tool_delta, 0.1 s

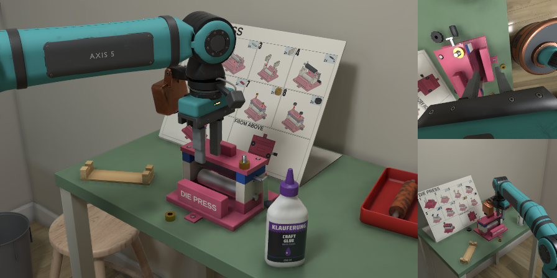R -5 430 897, 0 100 0, -65 0 -76, 34. Camera 578, 0 41 91, 100 1 0

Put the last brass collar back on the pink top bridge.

R464534547500500500500
